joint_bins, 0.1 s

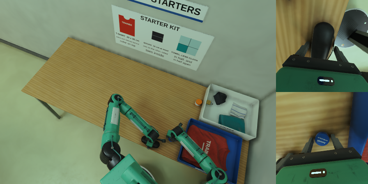R joints 79 7 -102 87 79 -75 57, 534 80 838, 0 2 -100, 42 -91 -2, 64. L joints 68 48 -98 131 63 -81 20, 379 173 840, 0 -1 -100, -91 -41 1, 88. Torso joints 660. Base. Camera 54 25 2303, 34 34 -88, 74 -67 3

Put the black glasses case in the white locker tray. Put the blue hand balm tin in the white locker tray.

128 128 128 129 128 128 128 141 128 128 128 128 128 128 128 197 128 128 128 128
